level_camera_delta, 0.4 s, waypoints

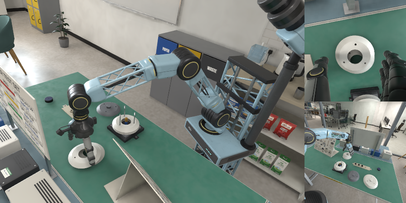R -228 753 665, 0 100 0, -59 0 81, 152, tips 0 -92 176, 30 91 178, 0 91 178, -30 90 178. Base. Camera 826, 7 57 82, 99 -12 0

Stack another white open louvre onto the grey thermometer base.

R499548500t500501500i500500500m500500500r500500500 B500500500
